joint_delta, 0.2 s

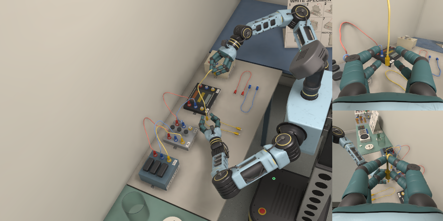R joints 125 57 -106 113 -42 34 -118, 482 -32 409, 31 85 -43, 94 -34 -1, 1, tips 19 -9 131, 19 8 132, -19 12 130, -19 -12 130. L joints 70 53 -115 109 -92 -38 -108, 497 48 126, 62 -78 3, -78 -62 7, 30, tips 19 23 131, 19 -23 131, -19 -23 131, -19 23 131. Torso joints 684. Base. Camera -4 1067 1615, 38 -51 -77, -88 -45 -13

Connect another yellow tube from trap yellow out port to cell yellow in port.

R500500500500500500500499t500514493i500478488m500484493r500516493 L510497492488469503537494t500495499i500506498m500506498r500494498 B500500500
